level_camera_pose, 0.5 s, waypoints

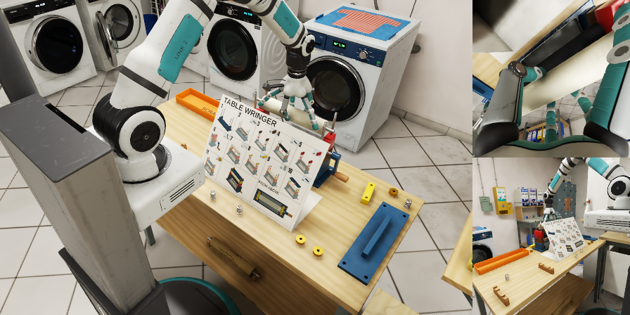R 190 666 971, 1 100 -1, 66 0 75, 57, tips 0 -28 145, 111 -36 130, 24 33 150, -24 33 150, -112 -36 129. Base. Camera 879, 0 67 75, 100 1 0
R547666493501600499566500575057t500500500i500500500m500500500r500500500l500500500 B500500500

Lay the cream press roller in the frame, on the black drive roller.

R548669493505600496565500576042t500509496i501500499m495492498r505492498
